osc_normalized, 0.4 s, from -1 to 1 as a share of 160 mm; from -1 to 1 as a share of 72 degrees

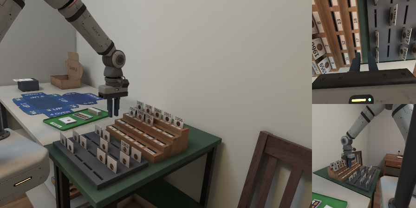R 146 494 935, 1 0 -100, -24 -97 0, 18. Base. Camera 733 -135 1238, -50 82 -28, 84 54 8

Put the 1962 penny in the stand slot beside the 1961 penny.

[-0.219, -0.184, -0.182, -0.002, 0.002, 0.008, 0.68, 0.000, 0.000, 0.000]
